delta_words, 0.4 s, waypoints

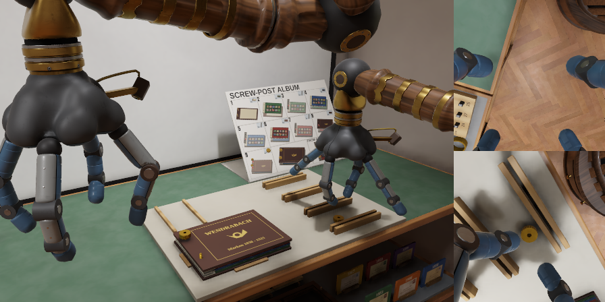R 267 419 839, 0 100 0, -76 0 -65, 36, tips 0 -28 179, 146 0 157, 0 28 179, -146 0 158. L -186 236 427, 1 100 0, 100 -1 7, 114, tips 0 67 179, 66 0 179, 0 -66 179, -66 0 179. Base. Camera 506, -1 34 94, 100 2 0

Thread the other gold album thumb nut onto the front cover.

R right 1 down 46 away 1 tipaway 0 open 1t500500500i499500500m500501500r501500500 L right 0 close 1t500500500i500500500m500500500r500500500 B500500500
